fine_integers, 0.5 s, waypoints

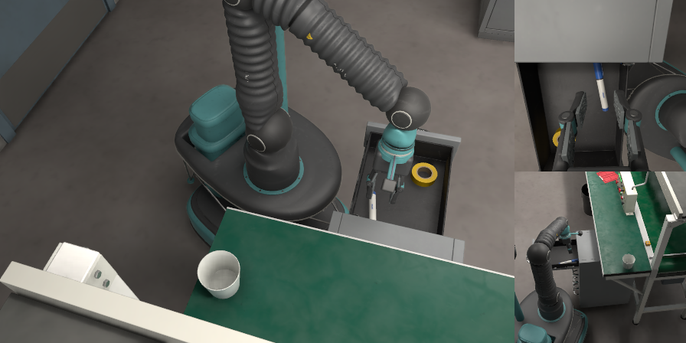R 401 8 137, 4 -18 -98, -87 -49 6, 38. Camera 651 -515 1014, -46 36 -81, 70 70 -9
40113,785,13734,25938,-15061,1861,3766

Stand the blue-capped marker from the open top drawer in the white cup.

39770,419,1928,26936,-13160,1912,3767
